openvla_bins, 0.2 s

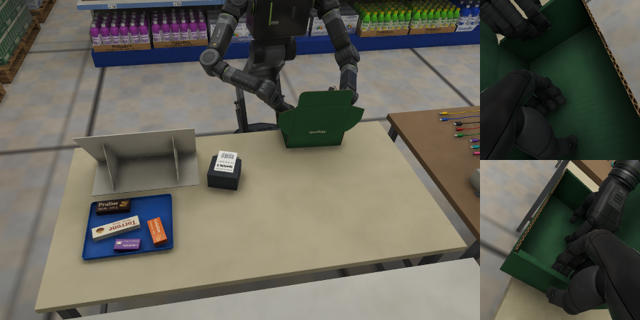R 207 -165 1580, -2 71 71, 100 -4 7, 20, tips 15 29 124, 21 64 126, 4 65 126, -12 65 122, -27 67 109. L 365 -124 1614, 3 70 72, 95 -24 19, 45, tips 15 -17 124, 22 -77 125, 5 -77 125, -12 -78 121, -27 -80 109. Base. Camera 1843, 2 -71 -71

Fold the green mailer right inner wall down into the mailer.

128 133 133 128 128 128 53 128 128 128 128 128 128 128 128 128 128 128 128 128 128 128 128 128 128 128 128 128 134 128 128 128 128 128 128 128 128 128 128 128 128 128 128 128 128 128 128
